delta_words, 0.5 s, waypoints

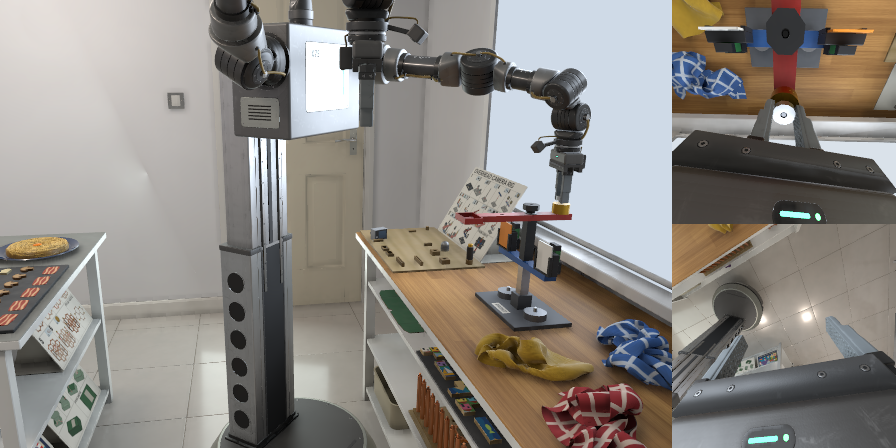R 51 71 973, 0 100 0, -3 0 -100, 110. L 594 311 1442, -1 100 -2, 4 2 100, 27. Base. Camera 629, 0 26 97, 100 0 0

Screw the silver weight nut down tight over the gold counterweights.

R left 1 tipaway 0 L up 1 cw 47 tipright 1 close 5 B500500499
